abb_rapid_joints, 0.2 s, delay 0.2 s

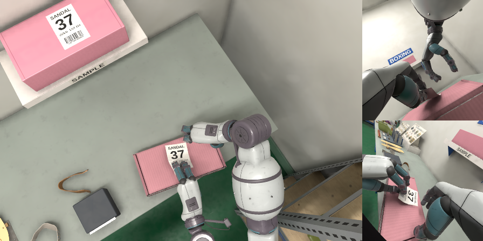R joints 13 34 26 99 64 -97 -54, 525 -536 151, 1 0 -100, 69 72 1, 64, tips 21 16 154, 30 100 154, 5 100 155. L joints 37 -13 -90 81 -58 -83 86, 481 -430 136, 78 -12 -61, -60 10 -79, 0, tips 22 -52 152, 32 -65 154, 5 -68 155. Torso joints 569. Base. Camera 392 -375 1245, 21 -12 -97, -49 -87 0
T_ROB_R: MoveAbsJ [13.0,33.7,26.0,98.6,63.6,-97.4,-53.9], vmax, fine, tool0;
T_ROB_R: g_MoveTo 64.1;
T_ROB_R: Set_thumb [21.1,15.8,153.5];
T_ROB_R: Set_index [30.1,100.5,154.3];
T_ROB_R: Set_middle [5.4,100.1,154.9];
T_ROB_L: MoveAbsJ [37.3,-12.6,-89.9,81.1,-58.3,-82.8,86.4], vmax, fine, tool0;
T_ROB_L: g_MoveTo 0.0;
T_ROB_L: Set_thumb [22.2,-51.8,151.6];
T_ROB_L: Set_index [31.6,-64.7,154.0];
T_ROB_L: Set_middle [4.9,-67.6,154.6];
Set_torso [568.9];
Set_base [0.0,0.0,0.0];

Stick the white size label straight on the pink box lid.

T_ROB_R: g_MoveTo 64.5;
T_ROB_R: Set_thumb [21.3,15.9,153.6];
T_ROB_R: Set_index [30.0,100.6,154.3];
T_ROB_R: Set_middle [5.4,99.9,154.9];
T_ROB_L: MoveAbsJ [37.3,-12.7,-87.7,82.8,-54.4,-82.1,83.2], vmax, fine, tool0;
T_ROB_L: g_MoveTo 0.2;
T_ROB_L: Set_thumb [23.0,-72.8,142.7];
T_ROB_L: Set_index [29.5,-50.7,148.0];
T_ROB_L: Set_middle [6.0,-59.2,150.6];
